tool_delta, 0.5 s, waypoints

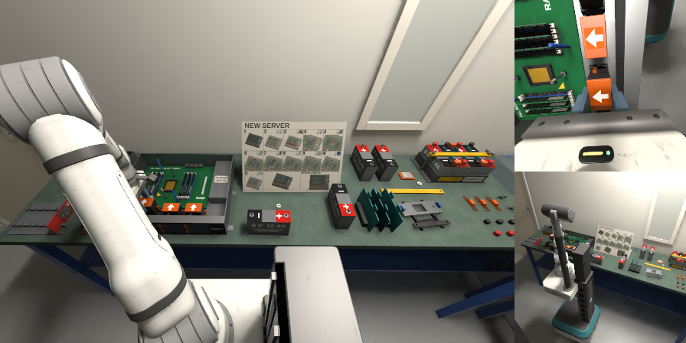R -411 644 460, 4 100 -1, -1 -1 -100, 37. Base. Head -90 46. Camera 737, 0 72 70, 100 0 0

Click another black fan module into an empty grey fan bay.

R501499511500499500489 B500500500
